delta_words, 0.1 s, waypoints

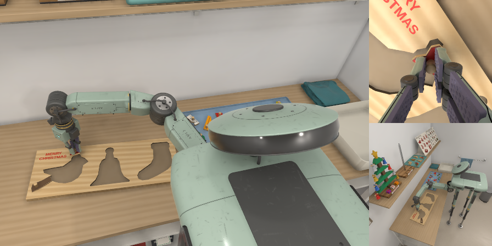R -399 913 718, 0 100 0, 47 0 88, 11. Base. Camera 976, 4 72 70, 100 -6 0

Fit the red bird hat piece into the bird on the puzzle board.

R down 5 tipaway 0 close 2 B500501500
